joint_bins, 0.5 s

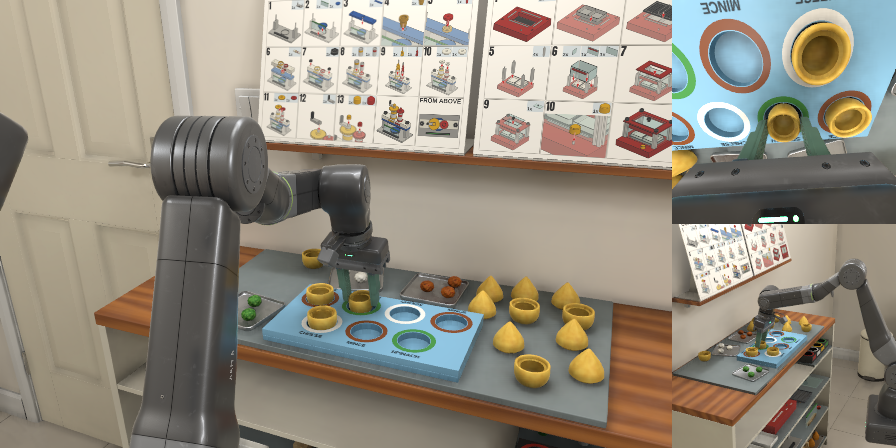R joints 2 36 68 -2 65 11, 654 -89 875, 20 -4 -98, 21 98 0, 44. Torso joints 266. Base. Camera -307 -278 1385, 91 22 -35, 22 -98 -4

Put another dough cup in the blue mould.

127 124 124 127 131 129 134 128 128 128 128
